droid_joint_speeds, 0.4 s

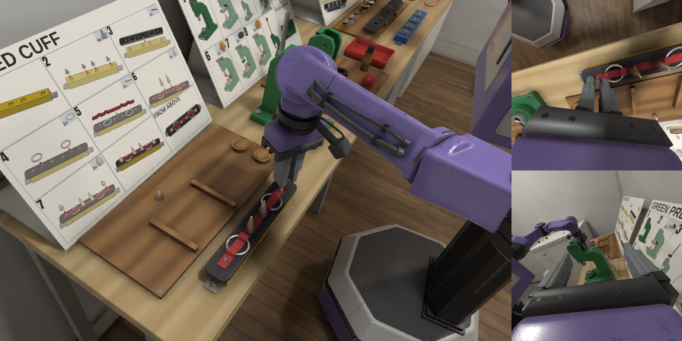R joints 126 39 35 88 61 -73 96, 563 -84 276, 2 100 -7, 98 -3 -22, 94. L joints 133 84 42 120 60 100 150, 412 369 71, 0 0 -100, 55 84 0, 14. Torso joints 687. Camera 303 857 574, 23 -67 -71, -91 -41 10

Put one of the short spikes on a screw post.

[0.00, 0.00, 0.00, 0.00, 0.00, 0.00, 0.00, 0.00, -0.06, -0.04, -0.01, -0.02, 0.01, -0.08, 0.43, 1.00, 0.000]
